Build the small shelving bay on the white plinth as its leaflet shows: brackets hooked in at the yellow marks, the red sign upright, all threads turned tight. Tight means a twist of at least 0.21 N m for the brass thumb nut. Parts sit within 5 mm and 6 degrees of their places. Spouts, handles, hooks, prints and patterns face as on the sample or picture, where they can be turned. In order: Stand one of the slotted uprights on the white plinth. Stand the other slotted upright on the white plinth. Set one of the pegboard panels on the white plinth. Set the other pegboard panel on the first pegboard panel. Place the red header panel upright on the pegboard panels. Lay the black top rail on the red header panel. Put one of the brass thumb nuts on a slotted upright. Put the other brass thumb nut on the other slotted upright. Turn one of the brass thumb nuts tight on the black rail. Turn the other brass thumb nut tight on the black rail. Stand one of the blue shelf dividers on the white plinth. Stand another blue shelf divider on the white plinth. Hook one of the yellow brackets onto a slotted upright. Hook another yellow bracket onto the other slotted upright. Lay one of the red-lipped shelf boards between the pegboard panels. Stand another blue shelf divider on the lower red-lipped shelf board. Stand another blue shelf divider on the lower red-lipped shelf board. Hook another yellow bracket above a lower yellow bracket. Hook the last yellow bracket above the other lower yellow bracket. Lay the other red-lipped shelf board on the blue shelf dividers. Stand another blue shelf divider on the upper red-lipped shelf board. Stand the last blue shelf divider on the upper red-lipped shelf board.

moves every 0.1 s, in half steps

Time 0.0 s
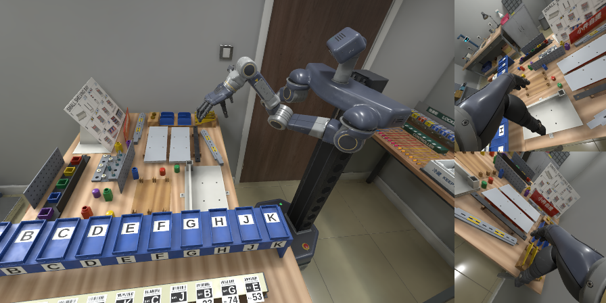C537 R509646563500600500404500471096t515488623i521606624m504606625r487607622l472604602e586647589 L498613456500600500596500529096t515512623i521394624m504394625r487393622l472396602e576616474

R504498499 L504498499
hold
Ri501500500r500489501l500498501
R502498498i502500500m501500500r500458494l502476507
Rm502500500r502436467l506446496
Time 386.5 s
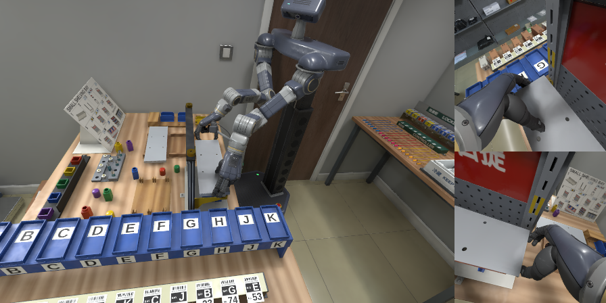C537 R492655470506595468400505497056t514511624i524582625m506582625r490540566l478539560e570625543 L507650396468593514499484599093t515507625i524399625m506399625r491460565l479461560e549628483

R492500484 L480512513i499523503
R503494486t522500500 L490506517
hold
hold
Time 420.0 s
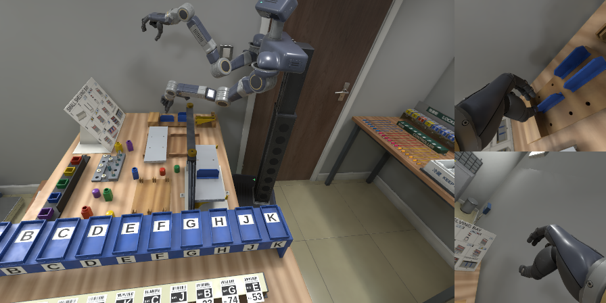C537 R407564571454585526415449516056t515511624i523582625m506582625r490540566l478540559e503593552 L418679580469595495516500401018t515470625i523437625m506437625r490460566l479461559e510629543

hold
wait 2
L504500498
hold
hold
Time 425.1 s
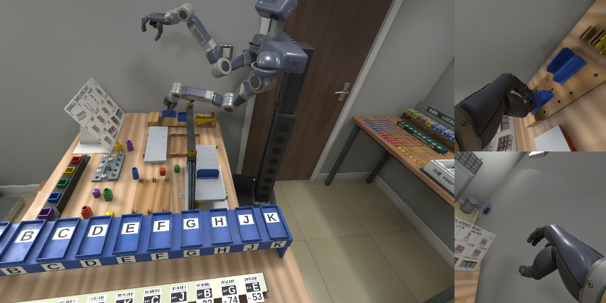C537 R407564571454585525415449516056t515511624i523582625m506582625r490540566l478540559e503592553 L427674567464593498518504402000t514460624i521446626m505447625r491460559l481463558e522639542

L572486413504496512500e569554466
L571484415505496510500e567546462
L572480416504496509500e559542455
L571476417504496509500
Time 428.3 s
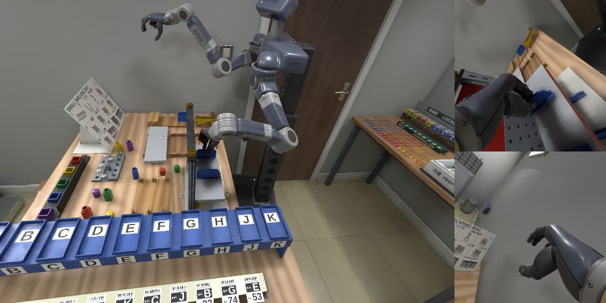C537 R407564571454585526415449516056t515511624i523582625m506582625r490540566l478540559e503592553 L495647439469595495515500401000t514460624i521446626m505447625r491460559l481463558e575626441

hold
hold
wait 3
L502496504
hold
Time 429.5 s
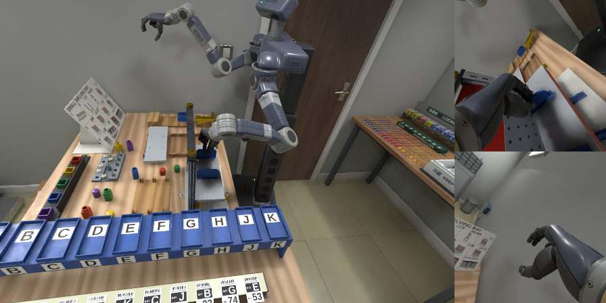C537 R407564571454585526415449516056t515511624i523582625m506582625r490540566l478540559e503592553 L494647439469595497514502401000t514460624i521446626m505447625r491460559l481463558e575626441

L501500503504504498500
L501502503503504499500
L502502501503504499500
L502502501504504498500
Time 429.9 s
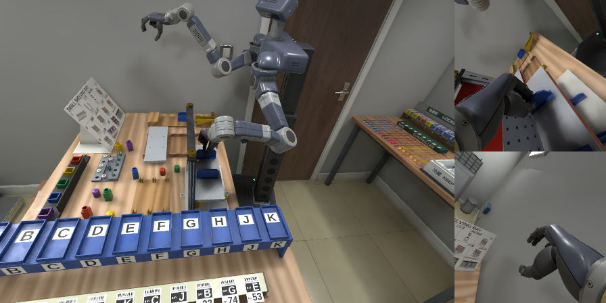C537 R407564571454585526415449516056t515511624i523582625m506582625r490540566l478540559e503592553 L494647439470595501511504401000t514460624i521446626m505447625r491460559l481463558e573625440

L502504501
L503508502503502499500
L503510502
L502510504
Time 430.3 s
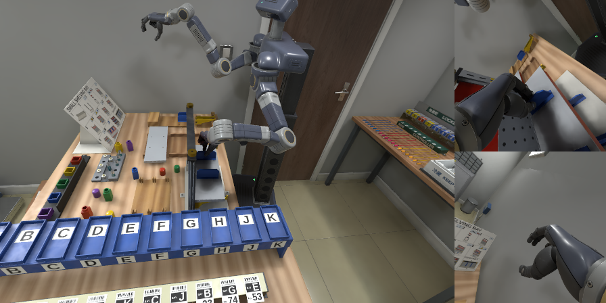C537 R407564571454585526415449516056t515511624i523582625m506582625r490540566l478540559e503592553 L494649439471596503509506401000t514460624i521446626m505447625r491460559l481463558e573626440

L502510501
L502506501
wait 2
Lt502485495i499509497m500506497l500501501
Lt501500500i500501500m500501500l500500501
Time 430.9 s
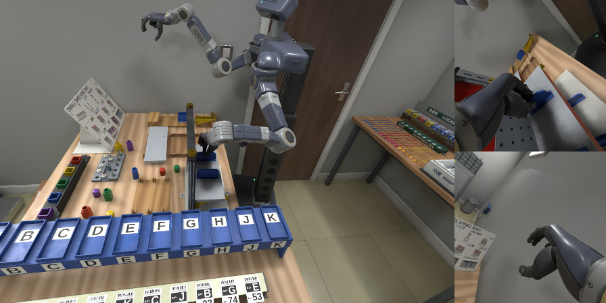C537 R407564571454585526415449516056t515511624i523582625m506582625r490540566l478540559e503592553 L494651439471596503510506401000t514460624i521446626m505446625r491460559l480464558e573626441

Lt500501500i500499500m500499500l500499500
Lt500502500i499497500m500497500l500499500
Lt500503500i500496500m500496500
Lt500508500i500490499m500492500r500500502
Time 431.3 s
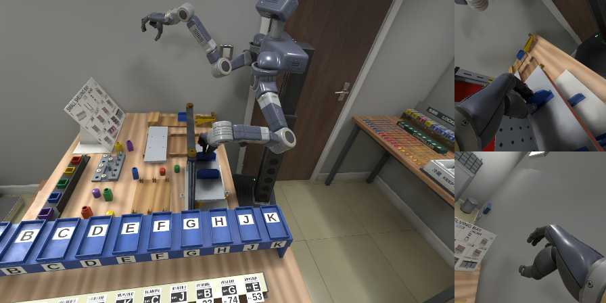C537 R407564571454585526415449516056t515511624i523582625m506582625r490540566l478540559e503592553 L494651439471596503510506401006t514463624i521442627m505443625r491460559l480463558e573626441

Lt501507500i501492499m501493500l500499501
Li502495499r499499504
Lr499500504
Lr500500504l500499500
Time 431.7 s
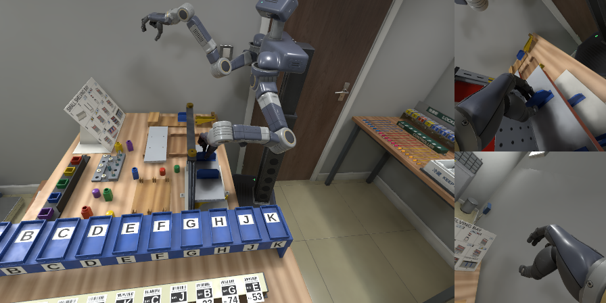C537 R407564571454585526415449516056t515511624i523582625m506582625r490540566l478540559e503592553 L494651439471596503510506401018t515469624i523436625m506437625r490460563l479462559e573626441

Li501501500m501500500r500500502l500499500
Lr500500502l500499501
L503492502r500500502
L506480502
L510468504
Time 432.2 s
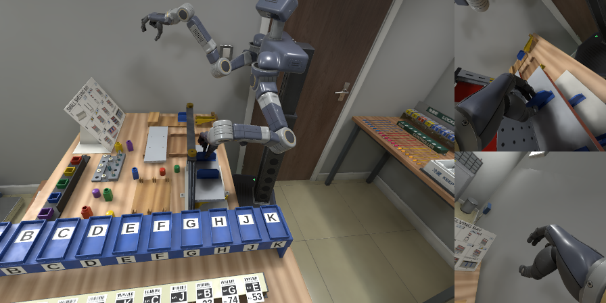C537 R407564571454585526415449516056t515511624i523582625m506582625r490540566l478540559e503592553 L495649439471596503510506401018t515470624i524437625m507437625r490460566l479461560e573626440

L511458505
L511460505
L508468503
L506478502
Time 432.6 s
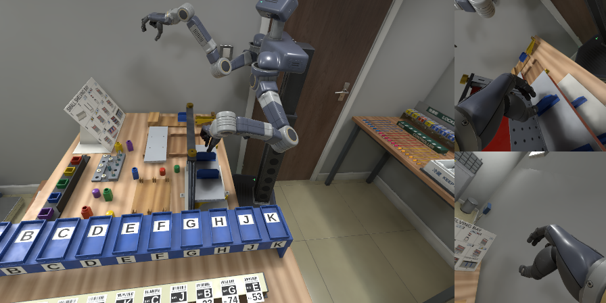C537 R407564571454585526415449516056t515511624i523582625m506582625r490540566l478540559e503592553 L496641439471596503510506401018t515470624i524437625m507437625r490460566l479461560e574622439

hold
hold
hold
Lt500509500i500491500m500491500
Lt500517500i500483500m500483500
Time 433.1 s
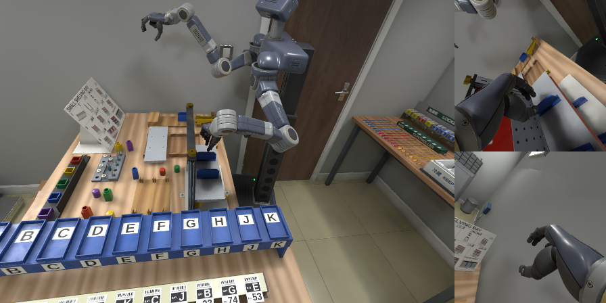C537 R407564571454585526415449516056t515511624i523582625m506582625r490540566l478540559e503592553 L497640439471596503510506401021t515471624i524435625m507435625r490460566l479461560e574622438

Lt500524500i500477500m500476500
Lt500526500i500474500m500475500
Lt501526499i500477500m500474500
Lt501519498i500484499m500481500
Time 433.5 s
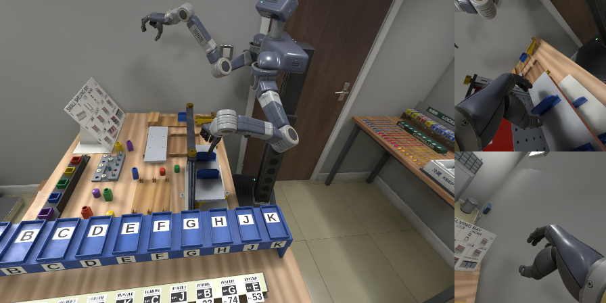C537 R407564571454585526415449516056t515511624i523582625m506582625r490540566l478540559e503592553 L497640439471596503510506401082t515501625i524404626m507405626r490460566l479461560e574622438

Lt500511498
Li500495499
hold
hold
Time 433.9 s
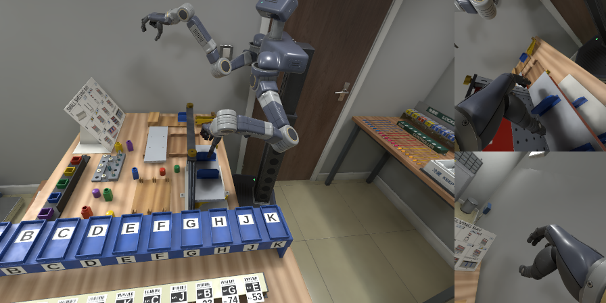C537 R407564571454585526415449516056t515511624i523582625m506582625r490540566l478540559e503592553 L497640439471596503510506401096t515512623i524394624m507394626r490460566l479461560e574622438

hold
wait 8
L502498523499500502500t500489501i500509501m500506499e499516509
L501500548500500504500t500483501i500515501m500512499
L500502575500500507500i500514501m500512500
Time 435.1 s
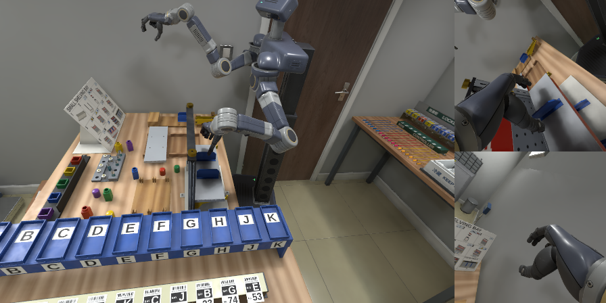C537 R407564571454585526415449516056t515511624i523582625m506582625r490540566l478540559e503592553 L496640444469595503510506401086t515503624i524403625m507400625r490460566l479461560e574625440

L498504596502500508500t500487500i500512500m500513500
L498510608501500510500t500486500i500512500m500513500
L496516611502500511500t500486500i500511500m500512500
L491524611502500511500t500487500i500512500m500512500
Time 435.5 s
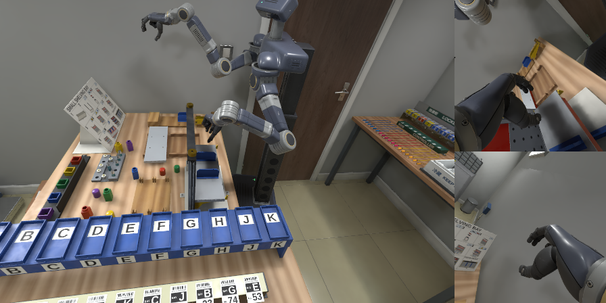C537 R407564571454585526415449516056t515511624i523582625m506582625r490540566l478540559e503592553 L495643466463593503509507401053t515486624i524419626m507416625r490460566l479461560e577634449

L489528607501500510500t500490500i500512500m500512500
L490534605501500510500t500491500i500513500m500512500e497556569
L490538605501500510500t500492500i500511500m500512500e497554579
L487538606500498512500t500492500i500506500m500510500e506542580
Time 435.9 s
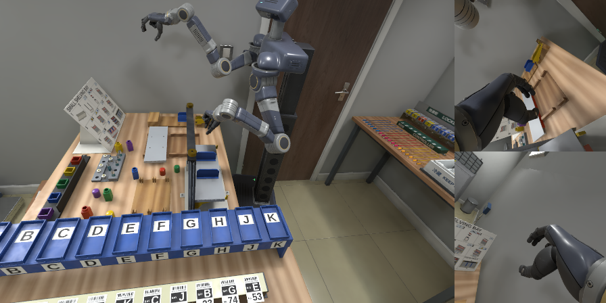C537 R407564571454585526415449516056t515511624i523582625m506582625r490540566l478540559e502592553 L492650489456590503509508401027t515474624i524433626m507431625r490460566l479461560e577646464

L487540603498498511500t500498500i500504500m500505500
L485542602497498508500t500497500m500503500
L485542602497500508500t501496499i499504499m500502499r500500499l500500499
L487542603497500508500t500498500i500500499m500501500r499500500
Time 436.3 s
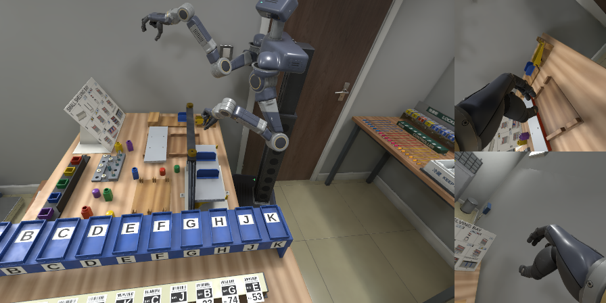C537 R407564571454585526415449516056t515511624i523582625m506582625r490540566l478540559e503592553 L487659511450586500510506401017t515470624i524438626m507437625r490460566l479461560e580649474

L489542604497498508500t500497499i499502499m500502499
L489540607498498506500t500501501i500498501m500500501r500500501
L490538610498498506500i500499501
L490536610497498505500
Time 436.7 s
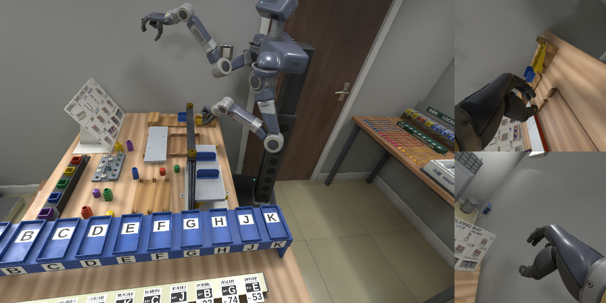C537 R407564571454585526415449516056t515511624i523582625m506582625r490540566l478540559e503592553 L484667534445584498512505401016t515469624i523437626m507437625r490460566l479461559e575652475

L491532611497500505500l500500501
L493528612497500505500
L493526612497498505500
L493524612495498504500
